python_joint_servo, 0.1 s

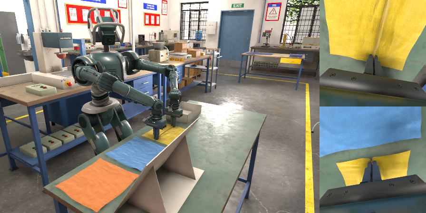R joints 91 21 -121 82 -84 60 -30, 495 -109 13, 0 1 -100, -100 2 0, 2. L joints 81 23 -105 80 84 -70 -31, 497 98 13, 0 -1 -100, -100 2 0, 2. Torso joints 401. Base. Camera 1122 -1089 621, -50 80 -33, 85 53 1
right.servo_j([1.582, 0.370, -2.106, 1.429, -1.468, 1.040, -0.527])
right.gripper.move(0.002)
left.servo_j([1.405, 0.401, -1.827, 1.403, 1.472, -1.228, -0.548])
left.gripper.move(0.002)
torso.move(0.401)
base.move(0.000, 0.000, 0.000)

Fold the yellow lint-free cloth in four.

right.servo_j([1.592, 0.374, -2.105, 1.442, -1.467, 1.049, -0.520])
right.gripper.move(0.003)
left.servo_j([1.413, 0.404, -1.823, 1.409, 1.477, -1.239, -0.546])
left.gripper.move(0.003)
